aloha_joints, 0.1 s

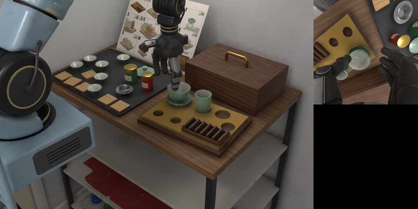R joints -8 40 6 111 -4 27 -48, 669 142 127, 3 4 -100, 44 90 5, 82, tips 0 -54 176, 30 51 178, 0 52 178, -30 51 178. Torso joints 633. Base. Camera -198 -745 838, 56 62 -56, 73 -68 -3
[-0.136, 0.702, 0.101, 1.939, -0.078, 0.464, -0.838, 0.54, 0.000, -0.054, 0.176, 0.030, 0.051, 0.178, 0.000, 0.052, 0.178, -0.030, 0.051, 0.178, 0.633, 0.000, 0.000, 0.000]

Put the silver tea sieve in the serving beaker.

[-0.215, 0.695, 0.114, 1.946, -0.104, 0.472, -0.839, 0.49, 0.000, -0.046, 0.176, 0.030, 0.047, 0.178, 0.000, 0.048, 0.178, -0.030, 0.047, 0.178, 0.632, 0.000, 0.000, 0.000]
